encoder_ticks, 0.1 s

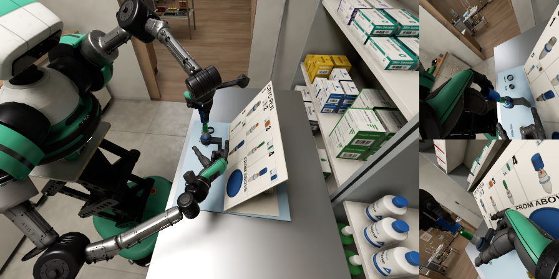R joints 40 32 -41 89 122 -39 11, 526 21 168, -32 95 -7, 95 32 1, 71, tips 15 -12 123, 15 105 124, 6 44 75, -10 40 66, -21 39 59. L joints 128 3 -121 67 119 -115 159, 500 76 262, -1 0 -100, 35 -94 -1, 22, tips 14 -29 125, 23 -66 125, 6 -65 126, -10 -43 56, -22 -42 51. Torso joints 257. Base. Camera 591 -394 704, -11 63 -77, 99 13 -3
2499,2412,1583,3056,3434,1600,2170,71,15,-12,123,15,105,124,6,44,75,-10,40,66,-21,39,59,3504,2081,666,2807,3400,740,3861,22,14,-29,125,23,-66,125,6,-65,126,-10,-43,56,-22,-42,51,257,0,0,2048

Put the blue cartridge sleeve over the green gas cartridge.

2499,2412,1583,3056,3434,1600,2170,71,16,-12,123,15,105,124,6,43,75,-10,40,66,-21,39,59,3504,2081,666,2807,3400,740,3861,7,16,-49,119,22,-55,122,6,-54,122,-10,-43,56,-22,-42,51,257,0,0,2048
